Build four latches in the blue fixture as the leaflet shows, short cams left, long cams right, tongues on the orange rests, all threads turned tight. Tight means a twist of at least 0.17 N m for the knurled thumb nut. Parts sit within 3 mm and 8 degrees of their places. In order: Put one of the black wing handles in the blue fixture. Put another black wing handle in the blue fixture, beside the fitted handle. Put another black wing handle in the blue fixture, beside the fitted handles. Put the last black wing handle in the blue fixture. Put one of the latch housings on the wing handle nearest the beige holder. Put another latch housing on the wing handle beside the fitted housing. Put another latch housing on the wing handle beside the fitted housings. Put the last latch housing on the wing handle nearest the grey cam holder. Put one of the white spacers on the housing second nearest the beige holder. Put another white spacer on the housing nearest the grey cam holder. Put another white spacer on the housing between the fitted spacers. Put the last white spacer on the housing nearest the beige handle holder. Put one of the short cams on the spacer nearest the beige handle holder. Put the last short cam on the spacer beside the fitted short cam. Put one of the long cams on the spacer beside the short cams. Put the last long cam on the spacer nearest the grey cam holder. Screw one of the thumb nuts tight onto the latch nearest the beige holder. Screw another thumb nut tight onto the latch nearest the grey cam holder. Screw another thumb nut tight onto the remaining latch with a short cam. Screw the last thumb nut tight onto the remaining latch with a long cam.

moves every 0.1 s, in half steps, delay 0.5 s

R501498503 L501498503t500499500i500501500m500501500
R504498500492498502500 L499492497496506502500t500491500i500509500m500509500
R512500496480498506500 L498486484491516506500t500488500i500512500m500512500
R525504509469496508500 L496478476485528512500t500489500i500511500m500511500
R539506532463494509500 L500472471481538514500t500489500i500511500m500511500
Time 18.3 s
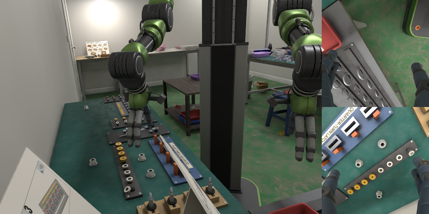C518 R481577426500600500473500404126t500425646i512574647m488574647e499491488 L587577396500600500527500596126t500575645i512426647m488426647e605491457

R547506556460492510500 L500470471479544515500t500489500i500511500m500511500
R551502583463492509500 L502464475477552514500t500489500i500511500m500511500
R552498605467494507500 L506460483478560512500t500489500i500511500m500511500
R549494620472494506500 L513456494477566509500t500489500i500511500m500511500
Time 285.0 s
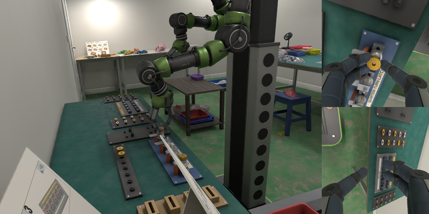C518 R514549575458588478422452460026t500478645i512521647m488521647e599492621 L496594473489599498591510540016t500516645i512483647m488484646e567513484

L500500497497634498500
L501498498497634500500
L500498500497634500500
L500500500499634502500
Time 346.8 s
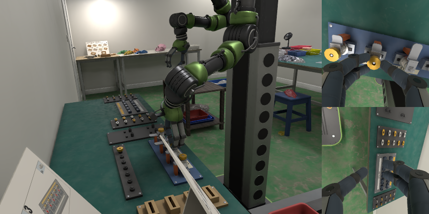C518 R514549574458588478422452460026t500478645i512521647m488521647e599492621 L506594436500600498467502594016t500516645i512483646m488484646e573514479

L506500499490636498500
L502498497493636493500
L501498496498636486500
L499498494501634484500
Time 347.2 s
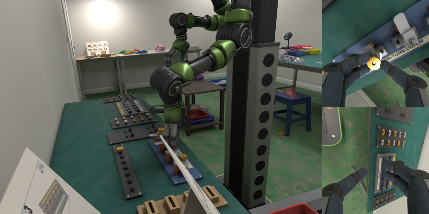C518 R514549574458588478422452460026t500478645i512521647m488521647e599492621 L506594436495600496543505590016t500516645i512483646m488484646e566512474

L499498494499634487500i500508498m500506499
L501498496499636492500
L502500497497636498500
L501500498498636499500
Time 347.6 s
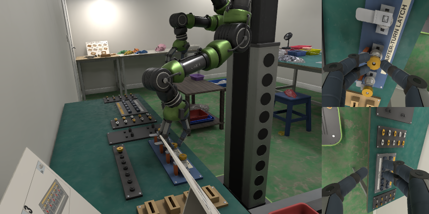C518 R514549575458588478422452460026t500478645i512521647m488521647e599492621 L507594436492600497594508532016t500516645i512483646m488484646e565512476

L501500498497636500500
L500498497497636500500
L500498497499636502500
L498500499499634502500
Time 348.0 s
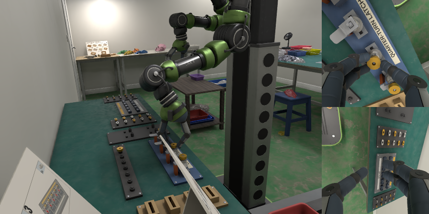C518 R514549574458588478422452460026t500478645i512521647m488521647e599492621 L506594436498600502590503456016t500516645i512483647m488484647e565512479

L500500500498632503500
L499500502498630503500
L500500500498620503500
L500500500499608504500
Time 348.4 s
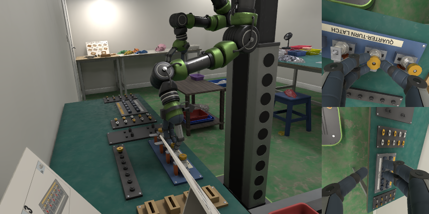C518 R514549575458588478422452460026t500478645i512521647m488521647e599492621 L506594435500600503532503405016t500516645i512483647m488484647e575514484

L498498499499574504500
L498498499499540504500
hold
L500500500499504502500
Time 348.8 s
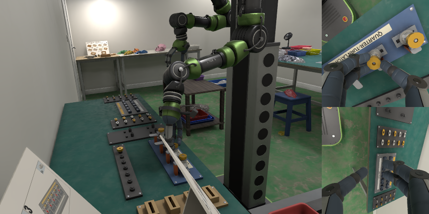C518 R514549575458588478422452460026t500478645i512521647m488521647e599492621 L506594436502600503456504410016t500516645i512483647m488484647e585514489

hold
hold
Lt500495498i500505498m500504498
L500500500500492500500t500499500i500501500m500501500
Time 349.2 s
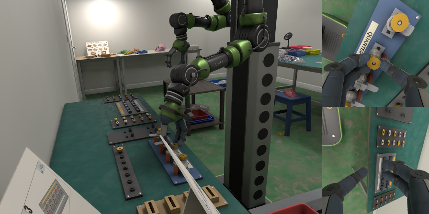C518 R514549575458588478422452460026t500478645i512521647m488521647e599492621 L506594436502600501424502435016t500516645i512483647m488484647e588514491

L501498498500464500500t500501500i500499500m500499500
L501498498500432500500t500502500i500497500m500497500
L503498500500400500500t500503500i500496500m500496500
L503498500498380499500t500503500i500496500m500496500
L502498497497366500500t500503500i500498500
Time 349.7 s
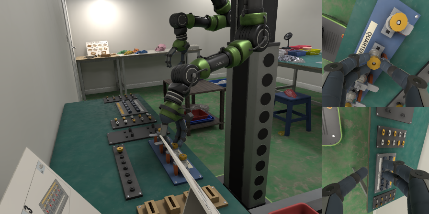C518 R514549575458588478422452460026t500478645i512521647m488521647e599492621 L506594436502600501424502435017t500517645i512483647m488484647e588514491

L500496497497360500500t500502499
L501498498497358500500m500498500
L502498501498356499500t500501500m500499500
L502500501500356497500
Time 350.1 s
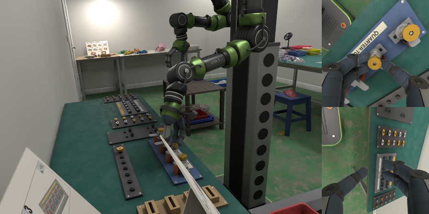C518 R514549575458588478422452460026t500478645i512521647m488521647e599492621 L506594436501600503464503407024t500520646i512479647m488480647e586514489

L503498502501356498500
L503498502501358498500
L502498504502358501500
L504498505501358508500
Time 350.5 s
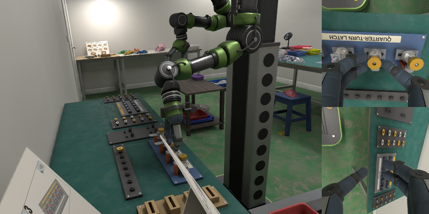C518 R514549575458588478422452460026t500478645i512521647m488521647e599492621 L506594435498600502534502406027t500522645i512478647m488478647e578514486

L503500507500356514500
L504500505500356514500
L502498504505358511500
L500498503509358501500
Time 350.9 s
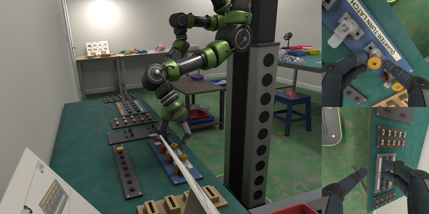C518 R514549574458588478422452460026t500478645i512521647m488521647e599492621 L507594435497600499593502463028t500523645i512478647m488478647e567513480

L499498502515358493500
L497498500514358490500
L497498500511358495500
L499498502506358499500
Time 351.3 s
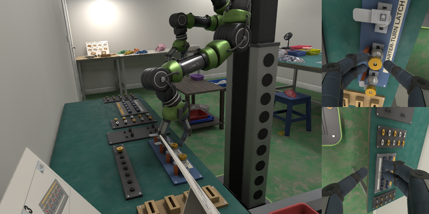C518 R514549574458588478422452460026t500478645i512521647m488521647e599492621 L506594436492600494589510544028t500523645i512478647m488478647e565512477

L500498503503356500500
L502498501502356501500
L500498500500356503500
L500500500499358502500
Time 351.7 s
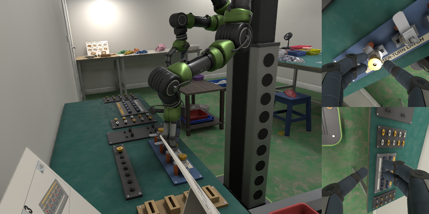C518 R514549574458588478422452460026t500478645i512521647m488521647e599492621 L506594436499600496527504596028t500523645i512478647m488478647e565512474

L498500499499358502500
L500498497497362500500
L501498498496368502500
L501498498496378502500
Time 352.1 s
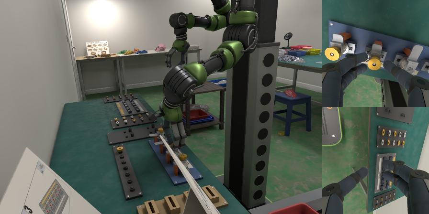C518 R514549574458588478422452460026t500478645i512521647m488521647e599492621 L506594436502600499446502584028t500523645i512478647m488478647e573513478

L500498497496388502500
L498498496496412502500
L497498498496448502500
hold
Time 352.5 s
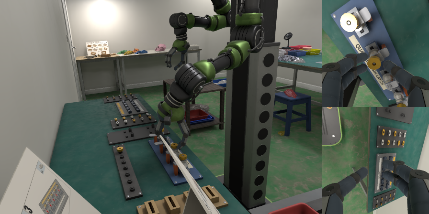C518 R514549575458588478422452460026t500478645i512521647m488521647e599492621 L506594436503600501402503518028t500523645i512478647m488478647e582514487

hold
hold
hold
Lt500496500i500505500m500506500
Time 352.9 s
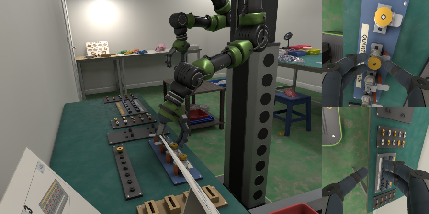C518 R514549575458588478422452460026t500478645i512521647m488521647e599492621 L506594435502600502409503458028t500523645i512478647m488478647e587514491

Lt500495500i500506500
Lt500495500m500506499
Lt500495500i500506500m500507499
Lt500499500i500501500m500502500
Lt500497499i500503499m500504499
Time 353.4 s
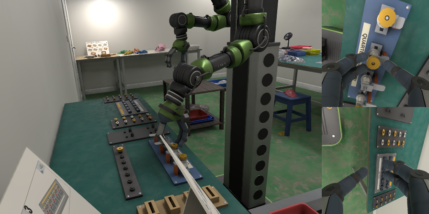C518 R514549575458588478422452460026t500478645i512521647m488521647e599492621 L505594435502600501412502453028t500523645i512478647m488478647e588514491

Lt500493497i500506497m500506497
Lt500491496i500507497m500507497
L502500501500504500500
L502500501500530500500i500507498m500507498
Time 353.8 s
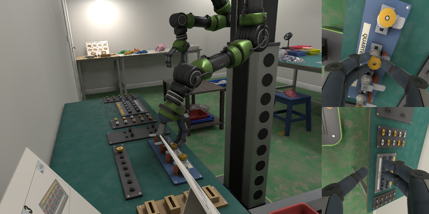C518 R514549575458588478422452460026t500478645i512521647m488521647e599492621 L505594435502600501412502453018t500518646i512483647m488484647e588514491

L502500504501562498500
L500498503500592500500
L499498502502610501500
L499498502502622501500
L499498502502630501500
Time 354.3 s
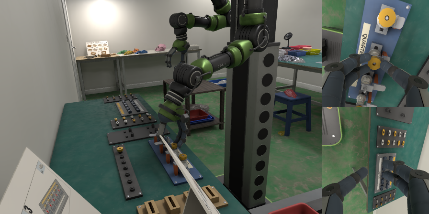C518 R514549575458588478422452460026t500478645i512521647m488521647e599492621 L506594436502600501410502457016t500517645i512484647m488484647e588514491

L500498503500634503500
L500498503502634501500
L500498503502634501500
L502498501503634500500
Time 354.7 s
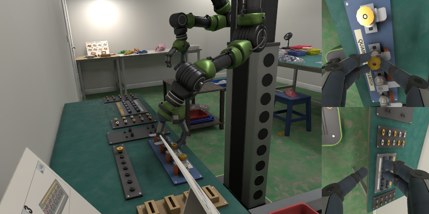C518 R514549575458588478422452460026t500478645i512521647m488521647e599492621 L506594436503600500400503505016t500517645i512484647m488484647e586514490

L503498500503634500500
L503498500501634498500
L504498501497634500500
L504498501492634504500
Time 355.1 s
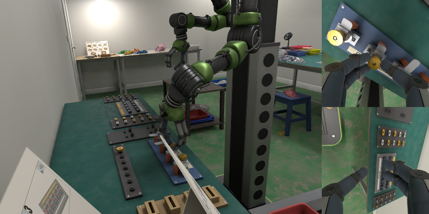C518 R514549574458588478422452460026t500478645i512521647m488521647e599492621 L506594436501600498432503573016t500517645i512484647m488484647e578514483

L506498502488634506500
L506500502487634505500
L506500499488636499500
L502498497493636493500
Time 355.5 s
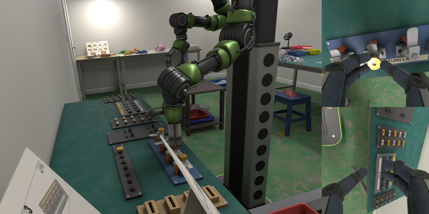C518 R514549574458588478422452460026t500478645i512521647m488521647e599492621 L506594436499600498504502600016t500517645i512484647m488484647e569513475

L501498496498636486500
L498498496501634484500
L500498497502634487500
L501498498501634491500
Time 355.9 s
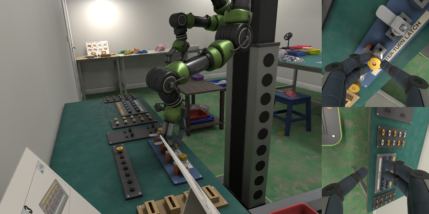C518 R514549574458588478422452460026t500478645i512521647m488521647e599492621 L507594436492600495573509568016t500517644i512484647m488484647e566512475

L501498498500634497500
L501498498498634499500
L501498498499634502500
L500500500499634502500
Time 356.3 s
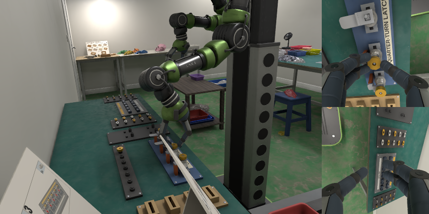C518 R514549574458588478422452460026t500478645i512521647m488521647e599492621 L506594436496600499600504495016t500517644i512484647m488484647e563512477

L500500500499634502500
L500500500497634500500
L500498500499632502500t500493498i500508497m500508497
L499498502499630502500
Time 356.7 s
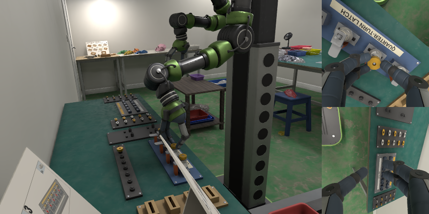C518 R514549575458588478422452460026t500478645i512521647m488521647e599492621 L506594435499600502567502426016t500517644i512484647m488484647e569513481

L499498502500620503500
L499500502500608503500
L498498499499578504500
L500498497498544503500
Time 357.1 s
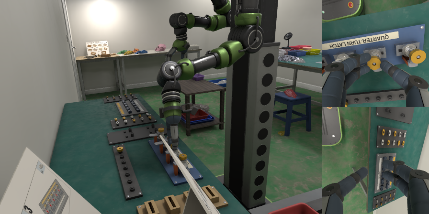C518 R514549575458588478422452460026t500478645i512521647m488521647e599492621 L506594435501600503495503400016t500517644i512484647m488484647e580514487

hold
L500498500
hold
hold
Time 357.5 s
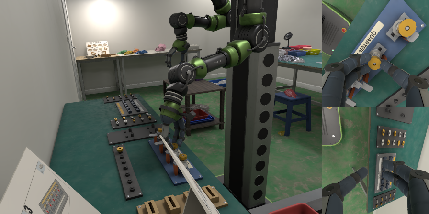C518 R514549574458588478422452460026t500478645i512521647m488521647e599492621 L506594436502600502429503430016t500517645i512484647m488485647e588514491

hold
hold
hold
L499498502
hold
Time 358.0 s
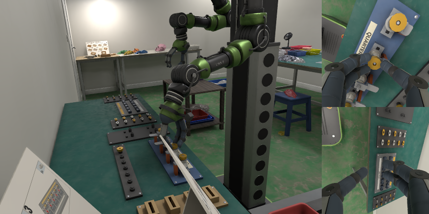C518 R514549575458588478422452460026t500478645i512521647m488521647e599492621 L506594435502600501424502436016t500517645i512484647m488485647e588514491

hold
L500498500
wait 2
L500498500500498500500t500495499i500505499m500505499
L502498501500492500500t500499500i500501500m500501500
